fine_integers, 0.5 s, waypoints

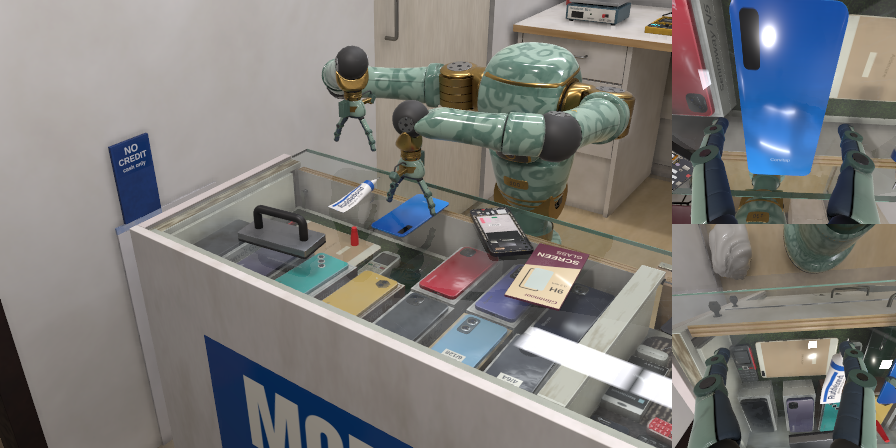R 336 -259 71, 0 0 -100, 0 100 0, 83, tips 0 -50 96, 0 49 97. L 430 -51 22, 0 0 -100, 0 -100 0, 83, tips 0 50 96, 0 -49 97. Camera 1450 636 652, -67 -57 -48, -63 77 -4
33555,-25854,7108,6,-31393,-9,8320,0,-4950,9645,0,4899,9687,42962,-5104,2242,-31393,21,50,8320,0,4966,9636,0,-4932,9671

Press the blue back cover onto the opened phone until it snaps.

33561,-25867,7102,5,-31404,7,8320,0,-4950,9645,0,4898,9687,43003,-5072,679,-31408,8,19,8320,0,4777,9631,0,-4614,9658
